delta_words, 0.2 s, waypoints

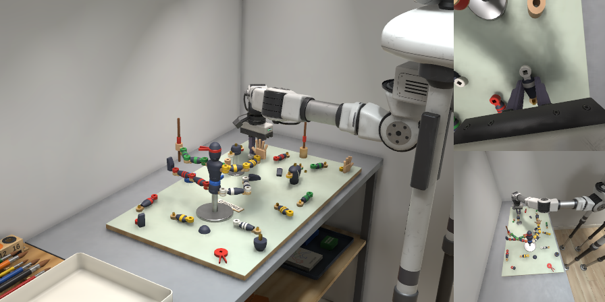R 112 830 1968, 0 100 -1, -75 1 66, 22. Base. Camera 866, 0 38 92, 100 -1 0

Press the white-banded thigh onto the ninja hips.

R left 1 up 20 near 4 cw 3 close 22 B500500500
